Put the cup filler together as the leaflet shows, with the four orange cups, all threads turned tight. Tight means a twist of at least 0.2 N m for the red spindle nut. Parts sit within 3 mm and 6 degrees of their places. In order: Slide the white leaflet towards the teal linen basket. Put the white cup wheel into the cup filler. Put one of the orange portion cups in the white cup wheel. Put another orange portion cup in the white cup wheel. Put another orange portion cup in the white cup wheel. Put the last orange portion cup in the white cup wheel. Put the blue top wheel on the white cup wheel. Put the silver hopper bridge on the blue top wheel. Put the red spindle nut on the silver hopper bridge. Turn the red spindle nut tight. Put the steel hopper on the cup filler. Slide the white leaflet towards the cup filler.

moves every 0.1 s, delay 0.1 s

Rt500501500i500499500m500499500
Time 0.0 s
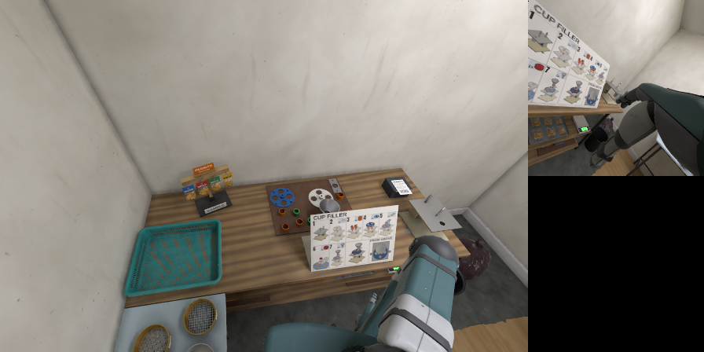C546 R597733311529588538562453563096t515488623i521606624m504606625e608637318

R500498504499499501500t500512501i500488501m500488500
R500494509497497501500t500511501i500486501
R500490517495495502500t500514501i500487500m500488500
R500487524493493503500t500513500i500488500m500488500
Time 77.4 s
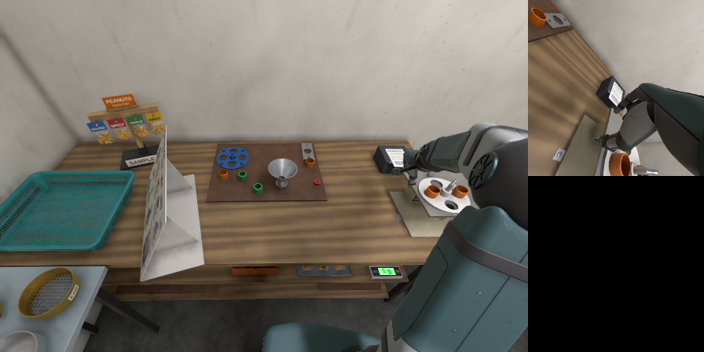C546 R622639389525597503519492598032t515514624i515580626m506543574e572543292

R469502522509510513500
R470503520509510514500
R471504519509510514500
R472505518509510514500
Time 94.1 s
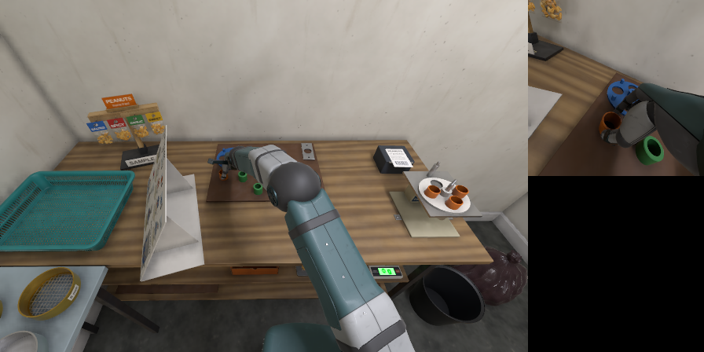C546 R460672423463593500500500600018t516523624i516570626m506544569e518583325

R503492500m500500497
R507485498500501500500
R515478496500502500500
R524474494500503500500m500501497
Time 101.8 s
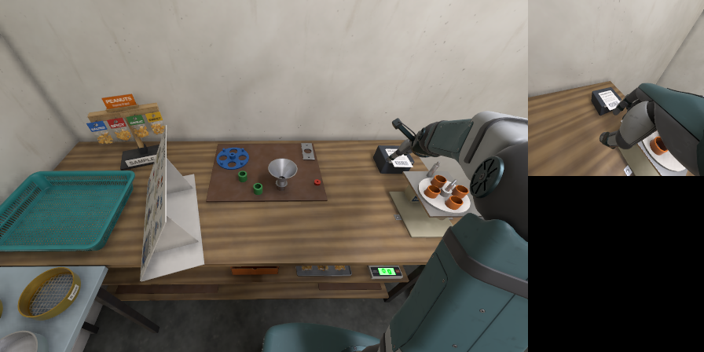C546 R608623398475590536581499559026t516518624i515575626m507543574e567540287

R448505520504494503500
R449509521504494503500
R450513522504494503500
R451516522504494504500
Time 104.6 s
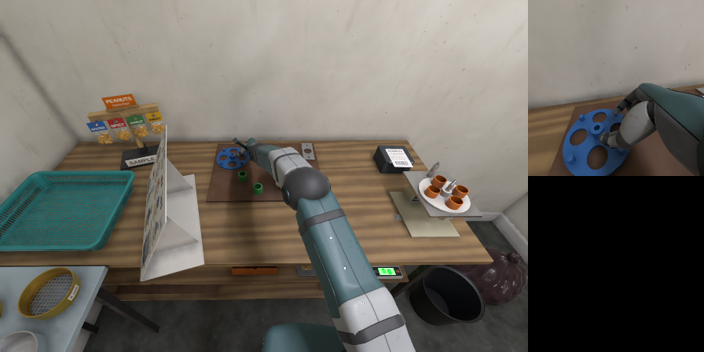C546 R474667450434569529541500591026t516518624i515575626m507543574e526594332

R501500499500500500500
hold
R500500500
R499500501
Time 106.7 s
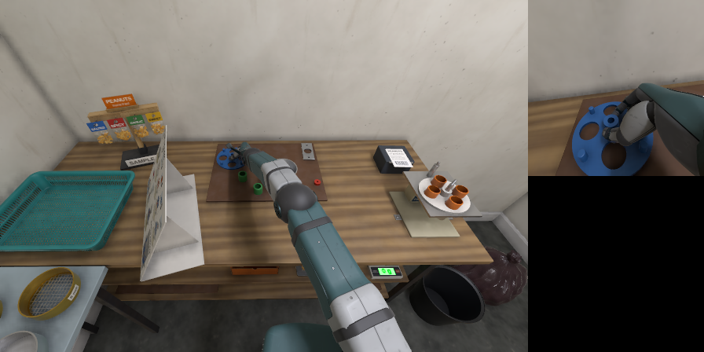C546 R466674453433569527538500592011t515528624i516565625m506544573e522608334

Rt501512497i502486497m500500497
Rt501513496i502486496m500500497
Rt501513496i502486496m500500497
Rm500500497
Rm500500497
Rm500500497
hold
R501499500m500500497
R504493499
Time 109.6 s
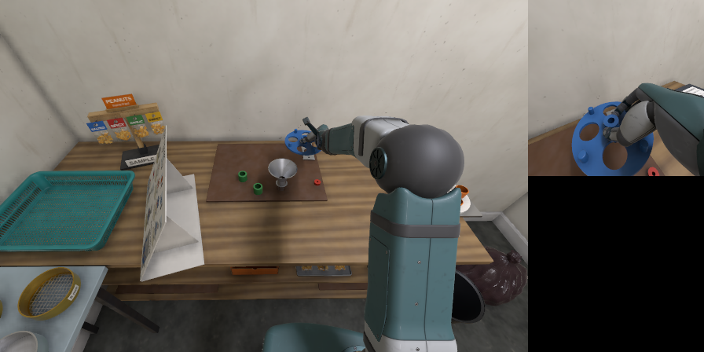C546 R544632429448569550570500572011t515529624i516564625m507545562e553550307

R547489475500508500500
R547487475499508500500
R547486475499508500500
R547485475500509500500
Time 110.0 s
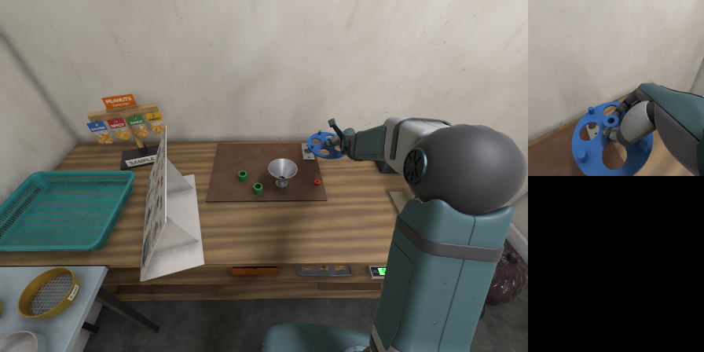C546 R564627419454569556578500563011t515528624i516564625m507545562e558544297

R546485475500509500500
R547487475500509500500
R547489475499509500500
R548492475499510500500
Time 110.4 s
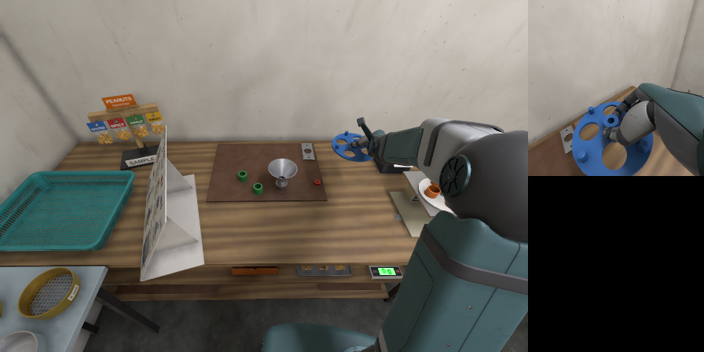C546 R584621409462569562585500552011t515528624i516564625m507545562e562540288

R549494474500510500500
R549497474500510499500
R549498475500510499500
R549500475500510500500
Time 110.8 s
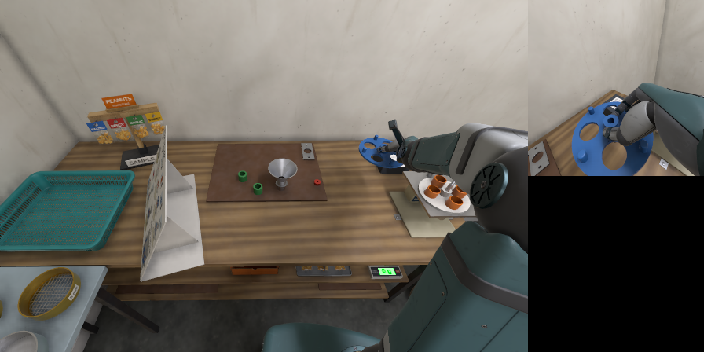C546 R604619399471569566592500539011t515528624i516564625m507545562e564538282

R549501474500511500500
R549501474500510500500
R549502474500510500500
R548503475500510500500
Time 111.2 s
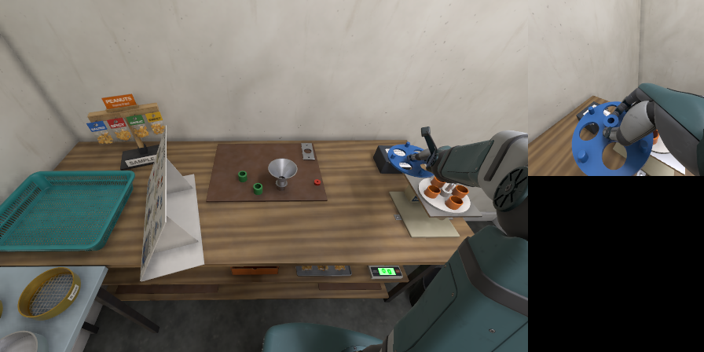C546 R625619389482569570597500525011t515528624i516564625m507545562e568538280

R547503476500510500500t503513497
R541503478500508500500
R535504481500507499500
R527505485500505499500
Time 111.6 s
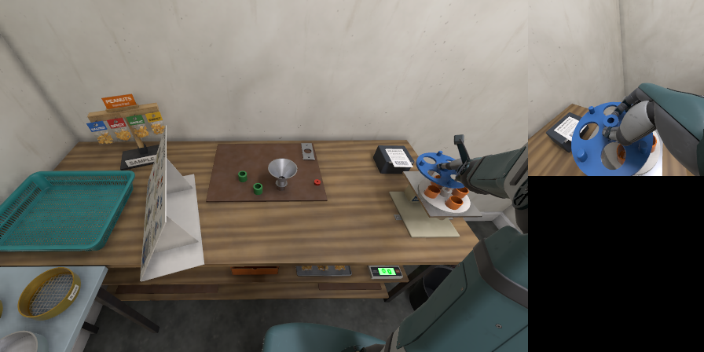C546 R644620380491569572599501512011t516528624i516564625m507545562e573539279

R519505490500504500500
R511502494
hold
hold
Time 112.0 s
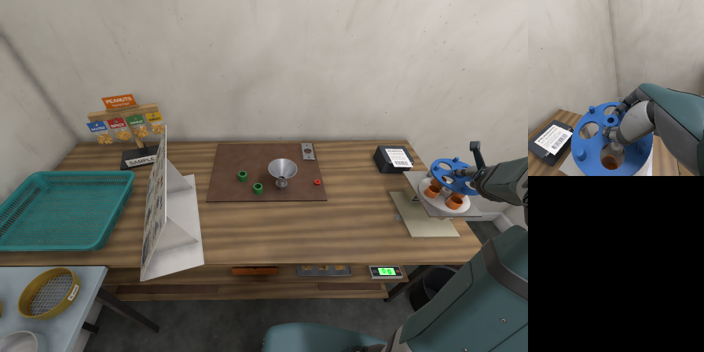C546 R652622376495569572600500506011t517528624i516564625m507545562e576540280

hold
R500501500499499499500
R500504500
R500508500499499498500
R500511500499499498500
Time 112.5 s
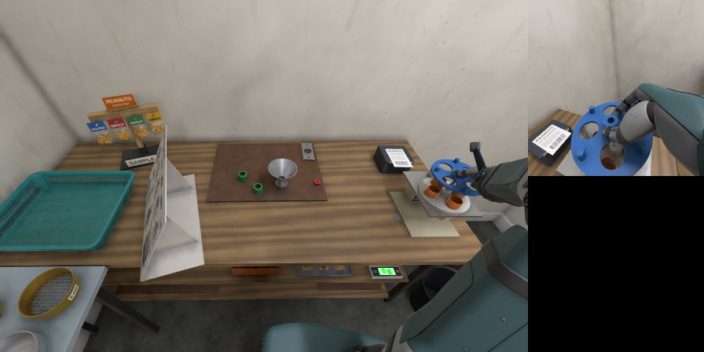C546 R652623376496570572600499507011t517528624i516564625m507545562e576540280

R499515499
R499518499
R500519500
R500516501499500500500
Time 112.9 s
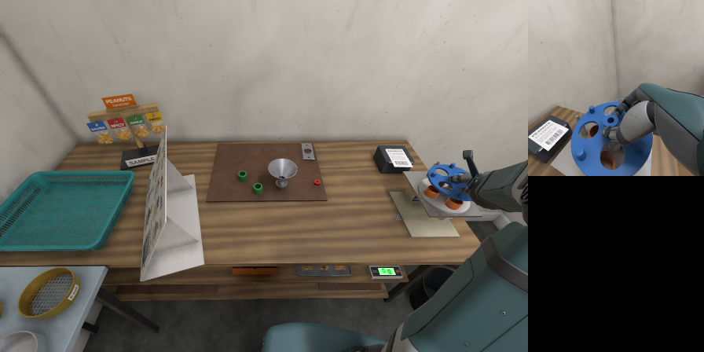C546 R652629376496570571600498508011t517528624i516564625m507545562e579541283

R500510501496498501500t500513496
R500504501492497501500
R501500501489495500500
R501499501487493499500
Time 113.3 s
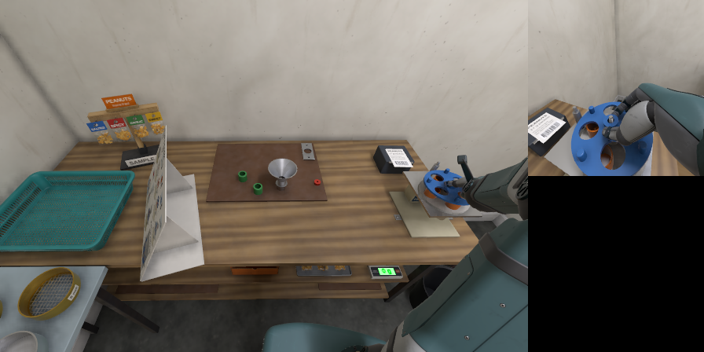C546 R652634376494574567599499510011t516528624i516564625m507545562e580543285

R501498502487491498500
R500498502487490498500
R500498502487489497500
R500498502487489497500
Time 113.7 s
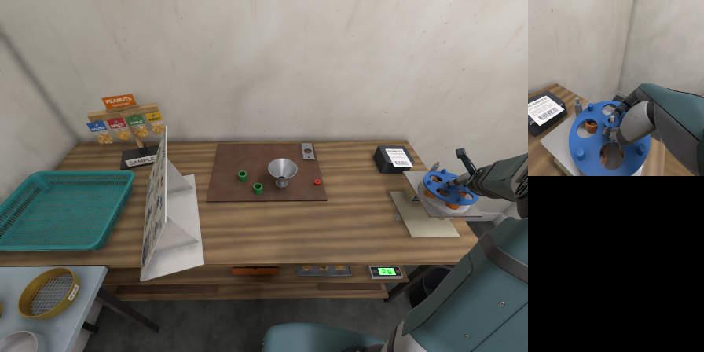C546 R652634376489586551597500523011t516528624i516564625m507545562e581543286

R500498502488488496500
R500499502489488496500
R500499502489488496500
R500499502490487495500
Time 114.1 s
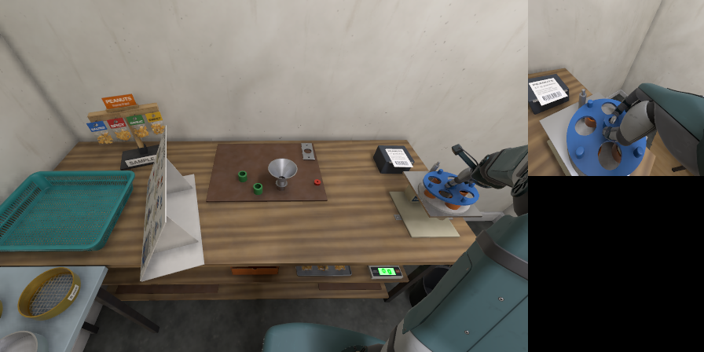C546 R652634377486594532592500539011t516529624i516564625m507545562e582544287

R500499502490487495500
R499499502491487494500
R499499502492486494500
R499500501492486494500
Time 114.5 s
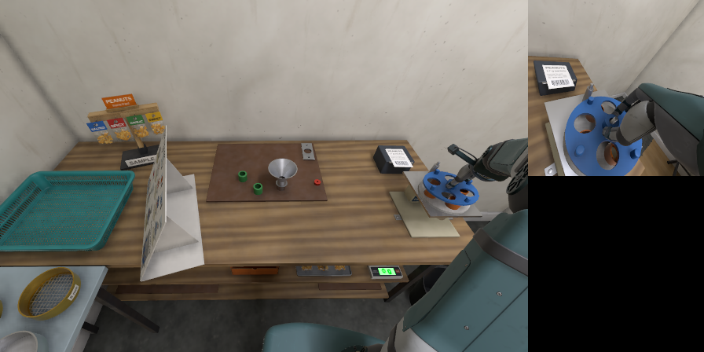C546 R652634377489598516583500556011t516528624i516564625m507545562e583546289

R499500501492486494500
R499500501493486494500
R499499501493486493500
R499499501494486493500
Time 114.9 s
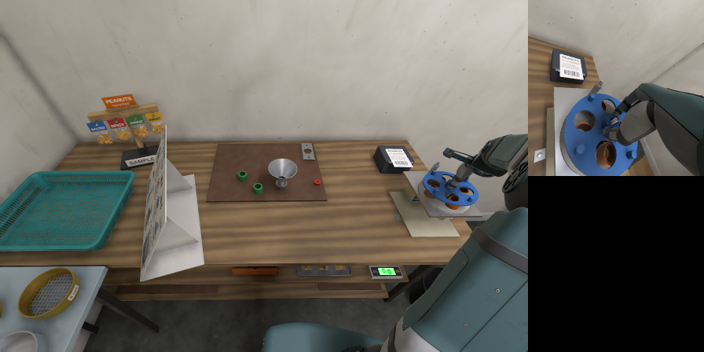C546 R652635377497600503570500572011t516529624i516564625m507545562e584547291

R498500501494486492500
R498500501495487492500
R498500501495488493500
R499500501496489493500
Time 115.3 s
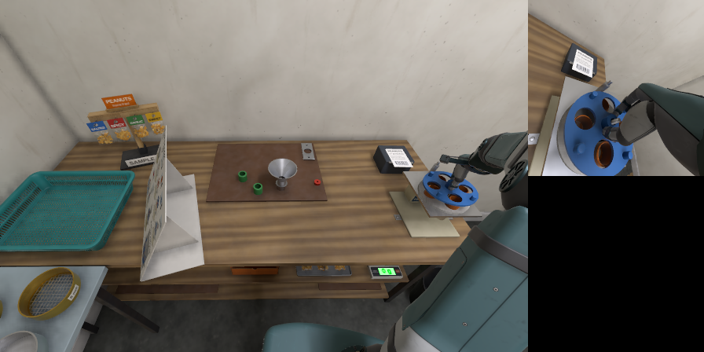C546 R652635377509600495554500584011t516529624i516564625m507545562e583547291

R499500500496490494500
R499500500497492494500
R499500500498495497500
R500500500499498499500
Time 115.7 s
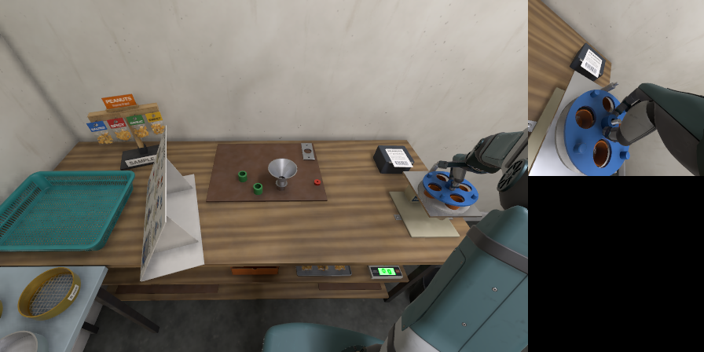C546 R652635377519598492541500591011t516529624i516564625m507545562e583546291

hold
hold
R500499499500499499500
R500500499500498498500
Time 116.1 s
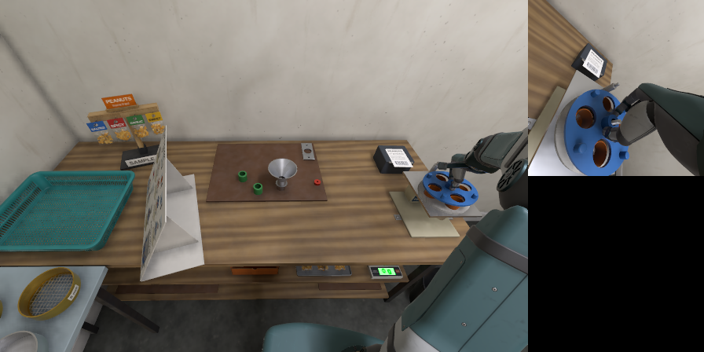C546 R652635377520598491539500592011t516528624i516564625m507545562e583546291

R500500500499497498500
R500501500499497498500
R500503500
R500506499
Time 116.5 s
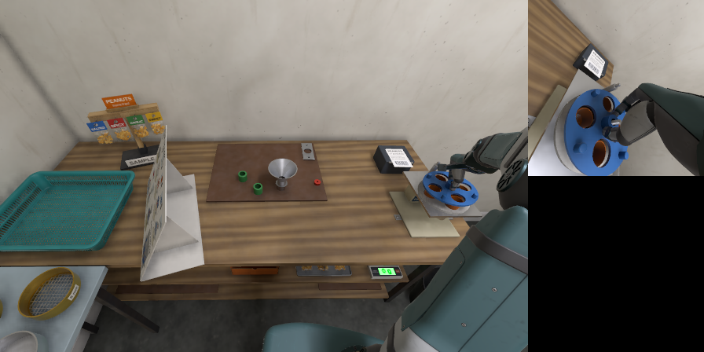C546 R652635377523597491536500593011t516528624i516564625m507545562e582546291

R500505499
hold
hold
Rt501513497
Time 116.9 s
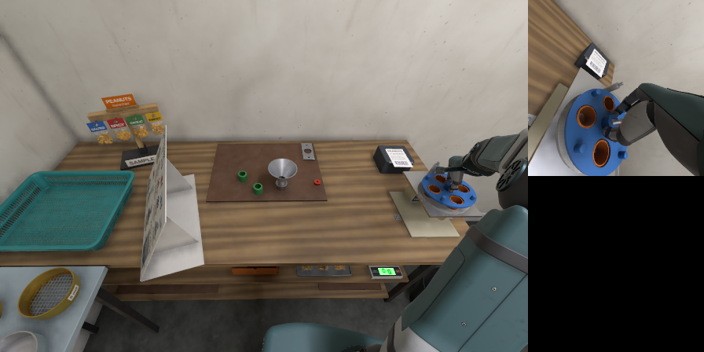C546 R652637377523597491535500593011t516529624i516564625m507545562e583547292

R500500500t501507499i500494499m500500501
Rt500492502i499509502m500499504
Rt500476502i499528502m500498507
Rt499467500i499532500m500499509
Rt500468497i501530496
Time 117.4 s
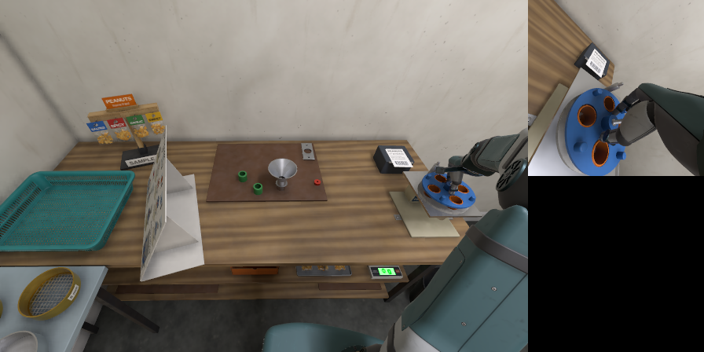C546 R652637377523597491535500594034t516514627i515583628m507543568e583547292

Rt500480497m500501505
hold
Ri500503499m499500503
hold
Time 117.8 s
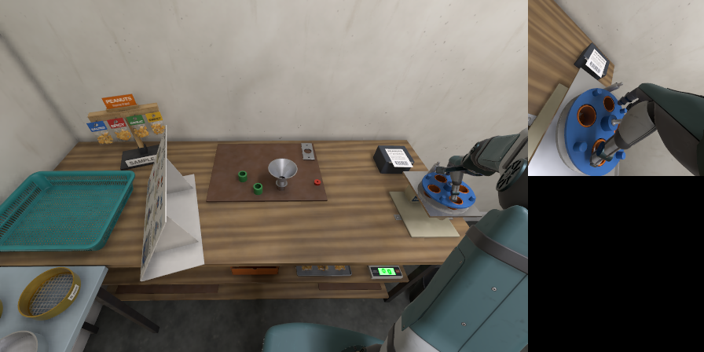C546 R652636377524597491535500594071t515488623i516605624m506543573e583547292

R499499501t500507501i500493501
R495494503500499500500t500515501i500488502m500500501
R489488507500497500500t500515499i500487501
R480484513500496500500t500512494i500487493
R472484518500495501500t500511487i500488488
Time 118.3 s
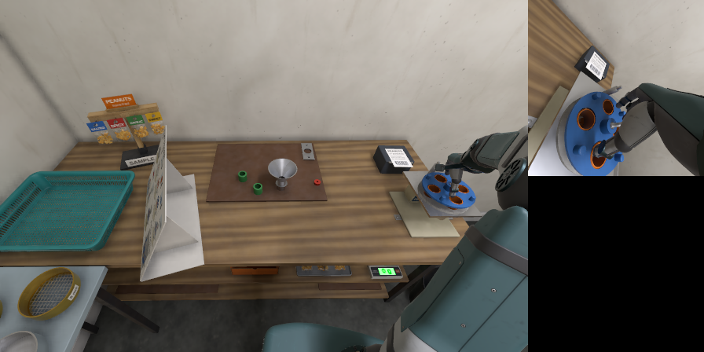C546 R650634378524597492534500594052t516502624i516594626m506543575e581546291

R465486524500494501500t500510488i500491489
R459488528501494502500t500504499i500497499m500500499
R456491531501494503500t500501497i500498494m500501500
R455494533501494503500t500502496i500499499
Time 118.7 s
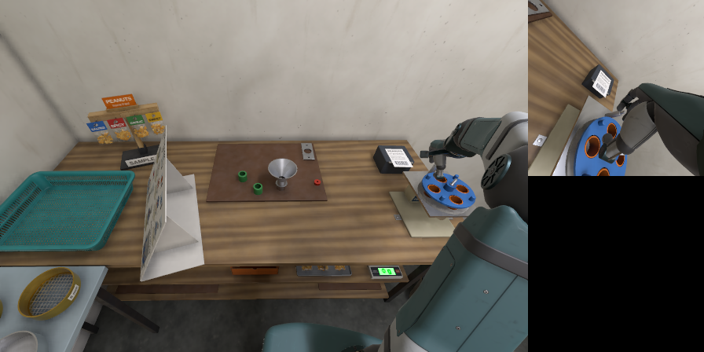C546 R636628388523597494526500597033t516514613i516581615m506543574e576544292

R456500534501495504500t499499496i499502498
R457506535501496504500t499500499i499500500
R461513537502497504500t500498500i500500498
R463519538502497504500t500501500i500498500
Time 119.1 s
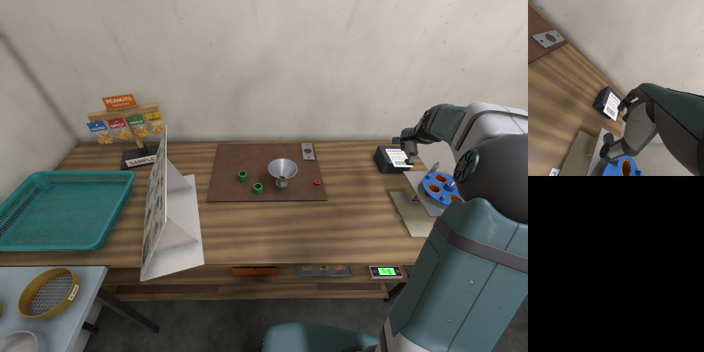C546 R616628403517598497518500598033t515514610i515580612m506544574e572548300

R465521538501497504500t501505499i501495499m500499497
R465519538501498504500t500500501i500500499m500499500
R463516538501498504500t500502500i501498499m500500499
R461514538501498504500t500505499i501496498m500500497
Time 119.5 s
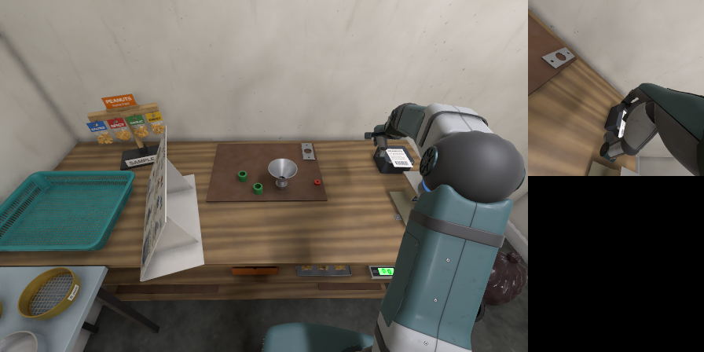C546 R601636419512599499514500599030t516516611i515578611m506543573e569556312

R460515537501498504500t500508498i501493498
R460517535501498504500m500500497
R461520533501498504500t500495499i500504498m500500504
R462523532501498503500t500492499i499508500m500500504
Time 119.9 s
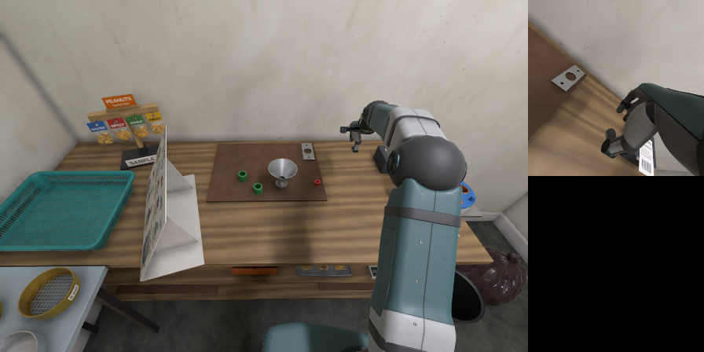C546 R586642432506600499512500599020t516522609i517572609m506543570e566564320

R463527530501497503500i499507500
R463529529501497502500
R464531528500497502500t500499500
R466532526500496501500
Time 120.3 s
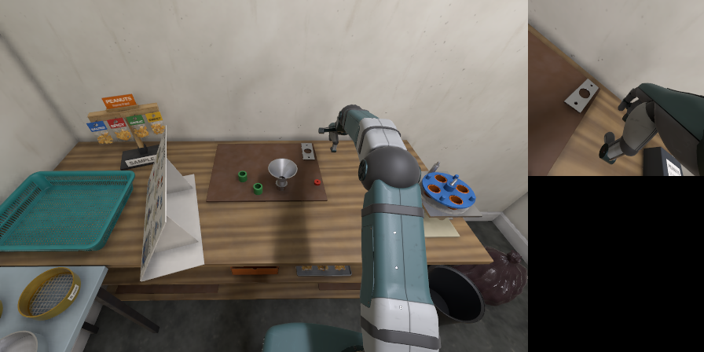C546 R568654446502600500507500600032t516514608i516579609m506543574e560584333

R470531522501496500500
R476527518501497500500
R483522513501498500500
R488517508501498500500
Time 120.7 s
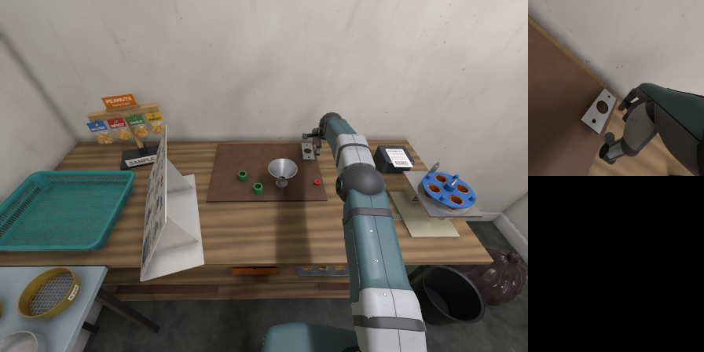C546 R558666454501600499502501600032t516514608i516579609m506543574e557598338

R494509504
hold
hold
hold
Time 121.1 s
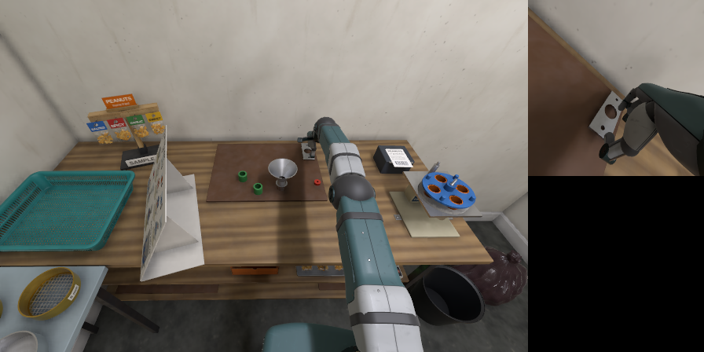C546 R554670456501600500501500600032t516514608i516579609m506543574e555606340

R500507500
R500515500
R500520501
R500520501
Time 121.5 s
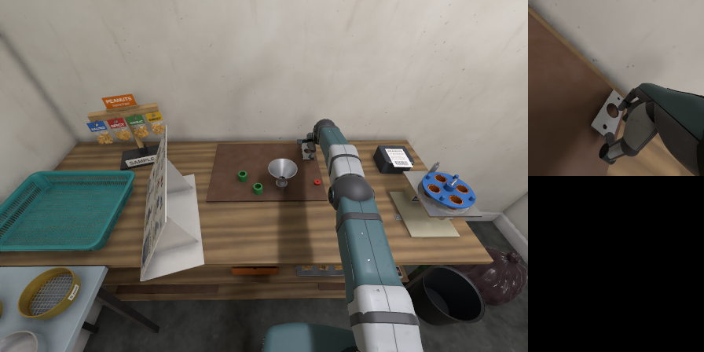C546 R554673456501600500501500600032t516514608i516579609m506543574e555607340

R500518500
R500514500
R500507500
hold
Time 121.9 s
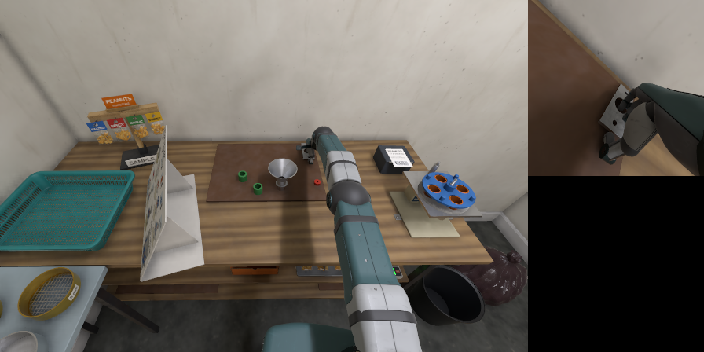C545 R554681457501600500501500600032t516514608i516579609m506543574e555613341

hold
Rt501505499i501494499
Rt501508500i500497500
Rt500507499i501493498m500500498
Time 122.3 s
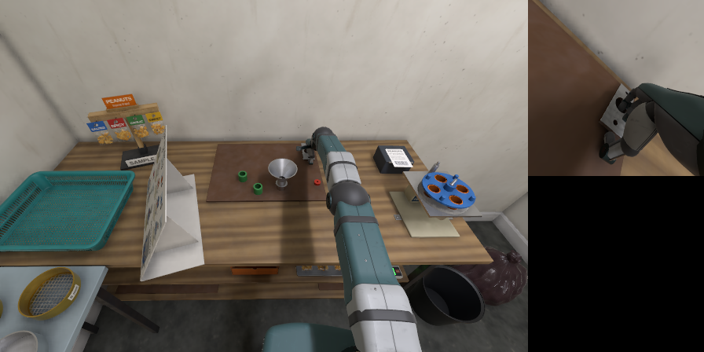C546 R554681457501600500501500600027t516517607i516576608m506543574e555613341

Rt501511497i502490496m500500497
Rt501512496i502487495m500500497
R500502500i502489497m500500497
Rt501511497m500500497
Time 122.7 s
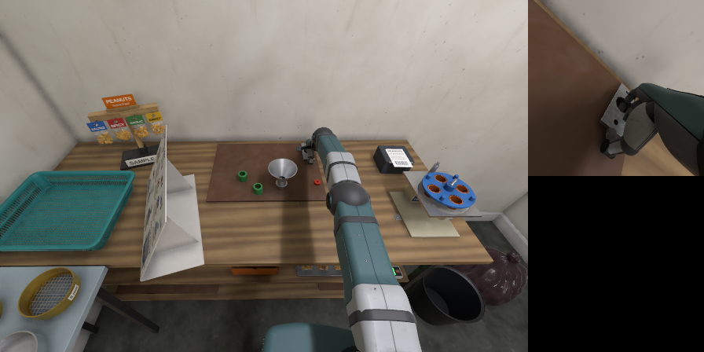C546 R554681457501600500501500600022t516521606i517573606m506544571e555613341

Rm500500497
Rm500500497
R500501500t501512497m500500497
R500500500
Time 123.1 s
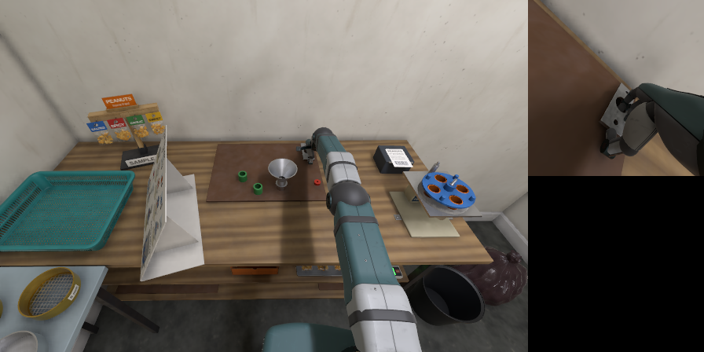C545 R554681457501600500501500600022t516521606i517573607m506544567e555613341

R500499500m501500497
R500497500
R500496500
R500495500m500501499
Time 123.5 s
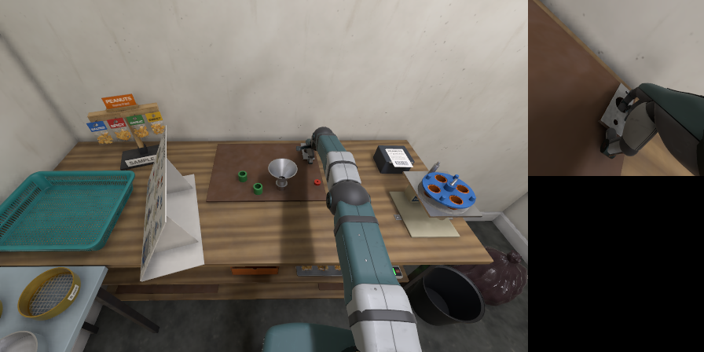C546 R554681456501600500501500600022t516521607i517573607m507544564e555612340

R500495500
R500495500
R500495500
R500493500
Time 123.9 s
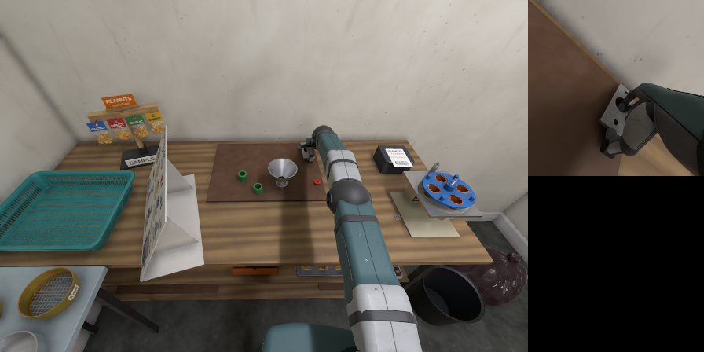C546 R554679456501600500501500600023t516521607i517573607m507545563e555611340

R500491500
R500489500
R500489500
R500492500
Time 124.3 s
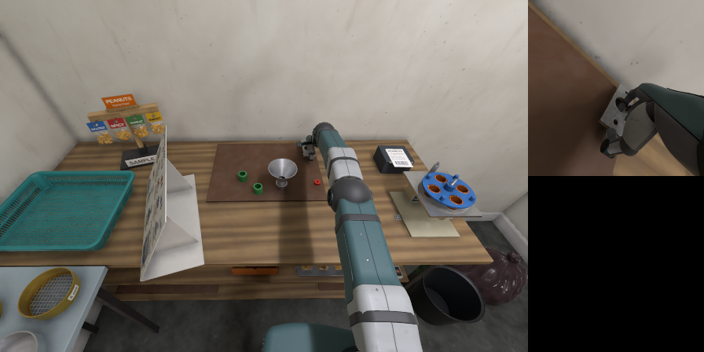C546 R554675456501600500501500600023t516521607i517573607m507545563e555609340

hold
hold
hold
R501494497
R501487494
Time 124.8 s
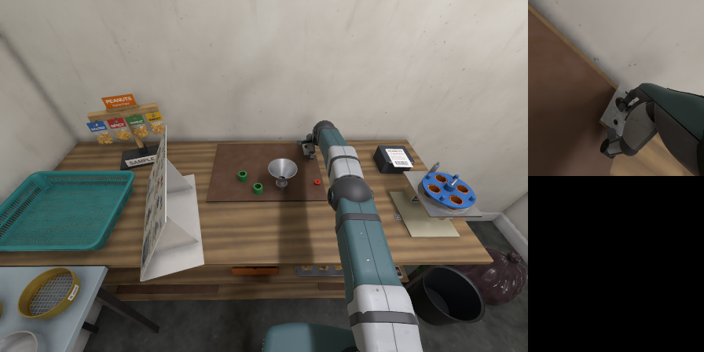C546 R554674456501600500501500600023t516521607i517573607m507545563e555608340

R501480489
R501477485
R502472479
R502468474500501500500
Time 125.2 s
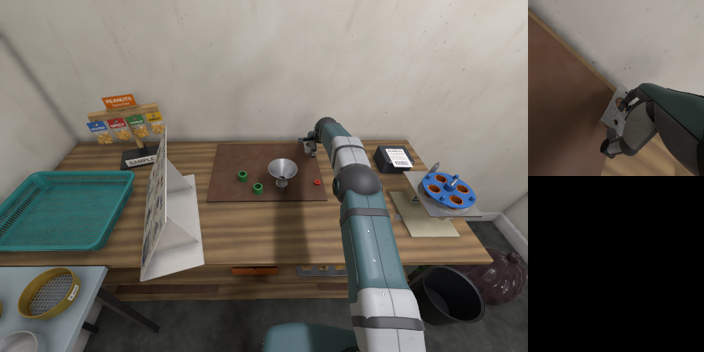C546 R555667452501600500501500600023t516521607i517573607m507545563e555594337

R501465470
R501465468500501501500
R500468464
R498471461500501501500
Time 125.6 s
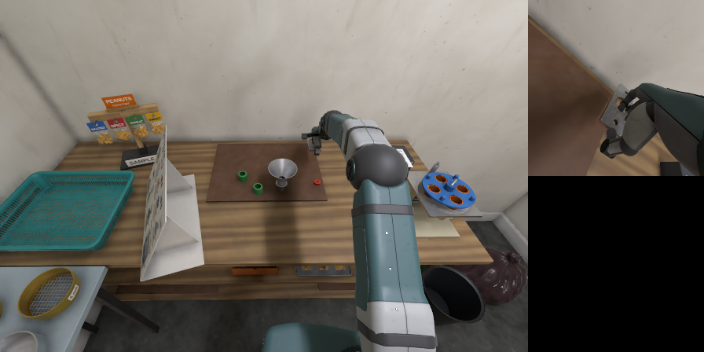C546 R555653440501600501502499600023t516521607i517573607m507545563e555572327

R497474459
R498475458
R499476458499501501500
R500476458
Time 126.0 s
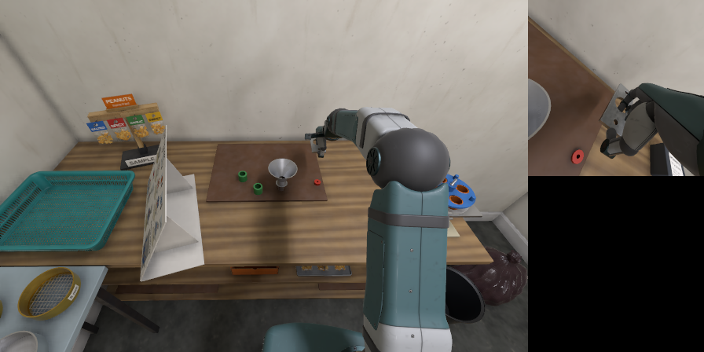C546 R555642423500600502503498600023t516521607i517573607m507545563e555555312

R501477457500501501500
R501478457500501501500
R502479457500502501500
R502480457
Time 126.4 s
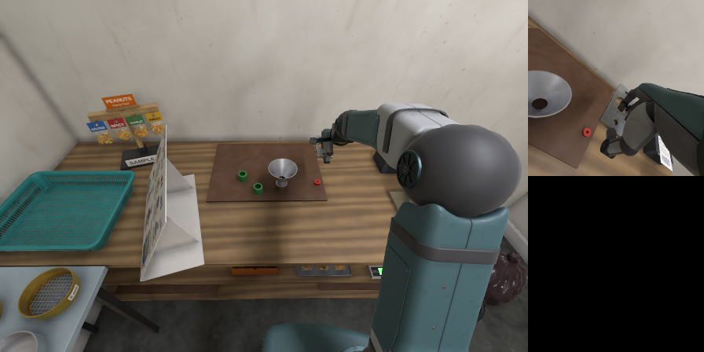C546 R555632405499600503505497600023t516521607i517573607m507545563e555542295

R503481458499501500500
R503483461499501500500
R503487466
R502490471499501500500
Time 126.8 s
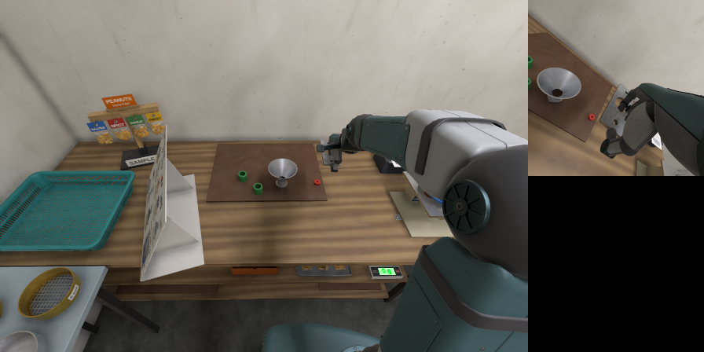C546 R557625387499600503507497600023t516521607i517573607m507545563e554535277

R502492478
R502494484500501500500t502511497i501489496
R501497491
hold
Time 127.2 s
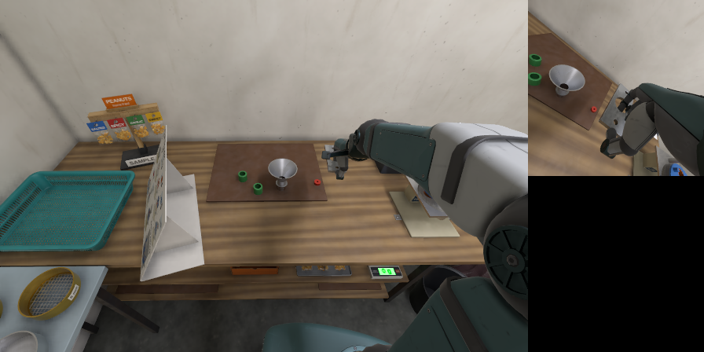C546 R558621377499600503509497600023t516521607i517573607m507545563e554533266

hold
hold
hold
R497499500 B500500498
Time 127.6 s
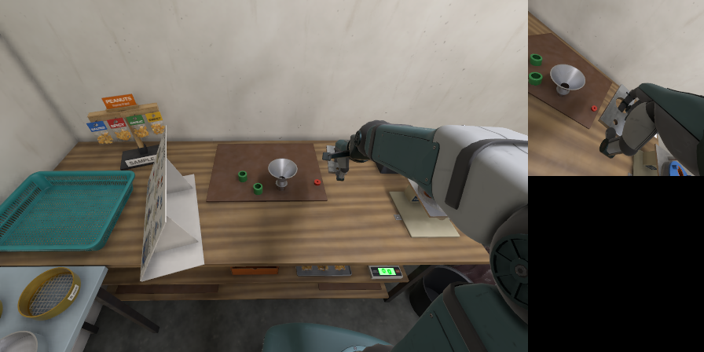C546 R558621376499600502509498600023t517521607i517573607m507545563e554533266

R496499501500499500500 B500500495
R495499501 B500500490
R495500500500499500500 B500500486
R493500500500498500500 B500500482
